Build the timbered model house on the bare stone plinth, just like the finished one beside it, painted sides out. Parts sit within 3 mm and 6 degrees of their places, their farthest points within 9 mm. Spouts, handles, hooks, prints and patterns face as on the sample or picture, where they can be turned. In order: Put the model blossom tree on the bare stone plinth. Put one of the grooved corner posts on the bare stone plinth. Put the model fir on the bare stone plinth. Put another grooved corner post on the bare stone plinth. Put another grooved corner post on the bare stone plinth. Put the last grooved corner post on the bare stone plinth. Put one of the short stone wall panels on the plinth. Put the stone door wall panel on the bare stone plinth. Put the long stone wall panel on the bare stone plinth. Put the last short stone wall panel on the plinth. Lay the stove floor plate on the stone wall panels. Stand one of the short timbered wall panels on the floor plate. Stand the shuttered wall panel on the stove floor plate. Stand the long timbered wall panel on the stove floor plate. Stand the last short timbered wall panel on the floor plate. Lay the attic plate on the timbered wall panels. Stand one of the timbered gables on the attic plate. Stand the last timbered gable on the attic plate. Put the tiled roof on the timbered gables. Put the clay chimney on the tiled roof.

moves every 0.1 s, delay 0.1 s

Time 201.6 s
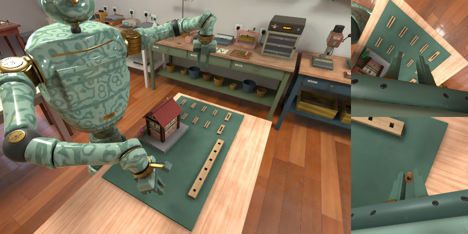C540 R487660345538592501505499400016e394602341 L533613489500600500600500493030e499582549

R502465542500495501500
R502467543501495501500
R502469545501494500500e513478505
R501471545500494500500
R501473547500494500500
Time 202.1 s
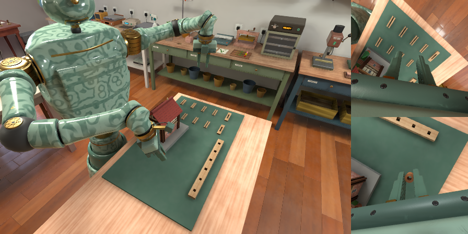C540 R488642368538592505514499401016e399591342 L533613489500600500600500493030e499582549

R502476548500494500500
R502476549500494500500
R502477548501494501500
R502476549501494500500
R502477549500494500500
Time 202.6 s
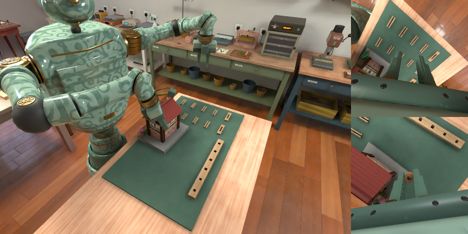C540 R489628395537593509525499403016e409581349 L533613489500600500600500493030e499582549

R501479550500494500500
R501482551500494500500
R502486551501493500500
R502493550501494500500
R501500545500495499500
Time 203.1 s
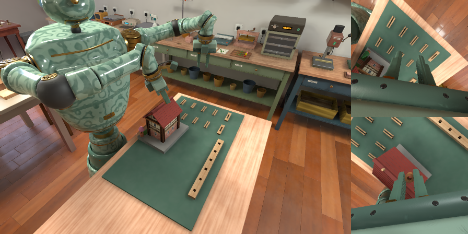C540 R490618423535593513537499407016e420572363 L533613489500600500600500493030e499582549

R501507532500496499500
R500510519501497500500
R500507508
hold
R499500500
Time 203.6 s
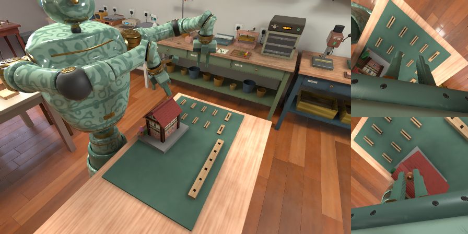C540 R490621438534593516543499410016e426573373 L533613489500600500600500493030e498582549

hold
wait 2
R499501500
R499503500499500499500
R499504500
R498505501499500499500
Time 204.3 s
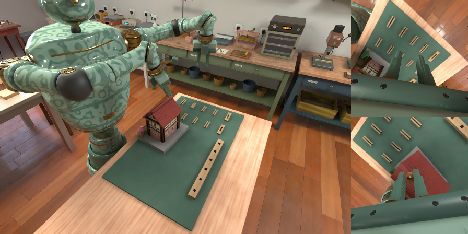C540 R490622438535592515543499410016e426573373 L533613489500600500600500493030e498582549

R498505501500500499500
R499505500
R500505499
R500505500
R499505500
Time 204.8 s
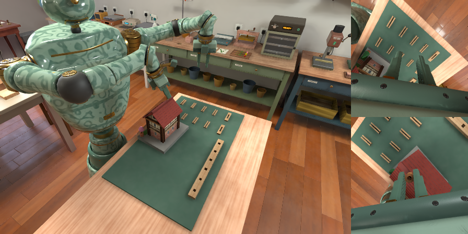C540 R490625438536592515543498410016e426575372 L533613489500600500600500493030e498582549

R499506500
R500506500
R500506501
R499505501
hold
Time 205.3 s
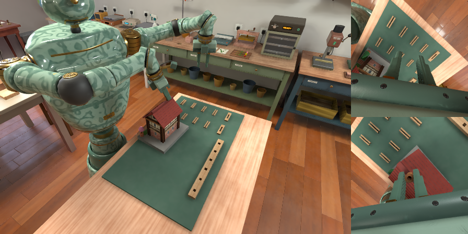C540 R490627438537592515543498410016e426577372 L532613489500600500600500493030e498581549

R500506500
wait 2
R500503500
R500500500499500500522
hold
R500500501500500500500
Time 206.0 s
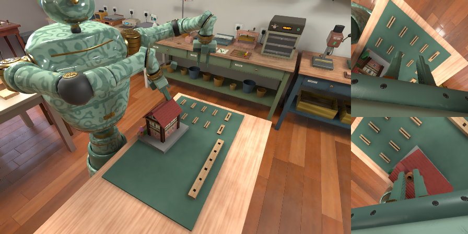C540 R490627438536592515543498410018e426576372 L533613489500600500600500493030e499582549

hold
R499498500
R499491500
R499482499
R498472497
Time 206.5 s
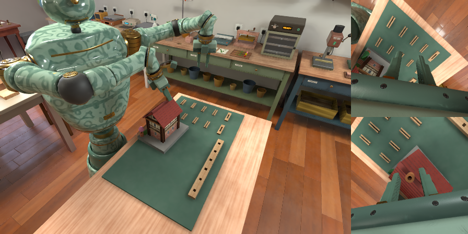C540 R490626438536592515543498410038e426575372 L533613489500600500600500493030e498582549

R494467493500500501500
R483473482499500503500
R473482471498500505500
R468488465497500506500
R467491464497500506500
